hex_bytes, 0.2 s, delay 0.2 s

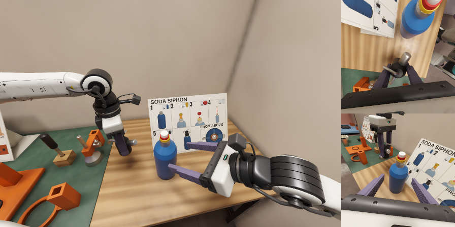R 40 347 225, -67 54 52, 61 0 79, 98. L -184 371 281, 1 100 0, 45 0 -89, 49. Base. Camera 542, 0 60 80, 100 0 0

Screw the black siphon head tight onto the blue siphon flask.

7E47F881A8018257FE0008948BB6A6804803404B1A800800800
